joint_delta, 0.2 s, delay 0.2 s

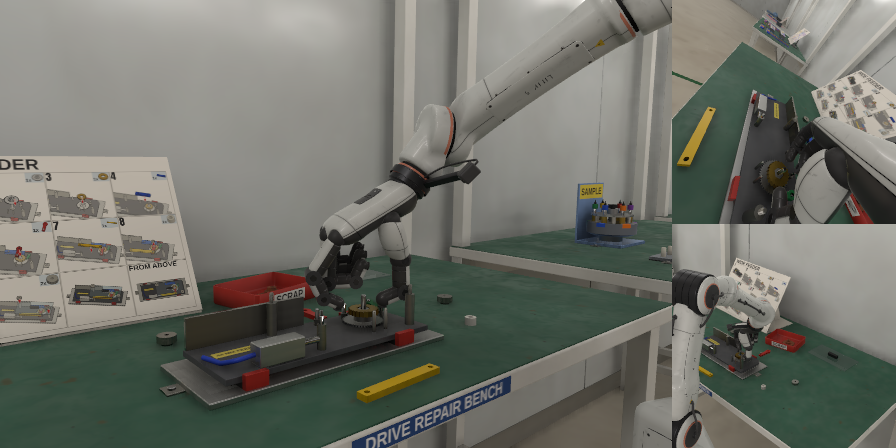R joints -37 14 109 34 46 -92, 434 436 43, -1 2 -100, 8 100 2, 29, tips 23 31 154, 23 101 157, 9 61 106, -14 57 94, -30 55 84. Torso joints 367. Camera -282 726 259, 94 -33 -12, -33 -94 0

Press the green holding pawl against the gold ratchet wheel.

R501492496491512506499t500500502i499500500m500500500r500500500l500500500
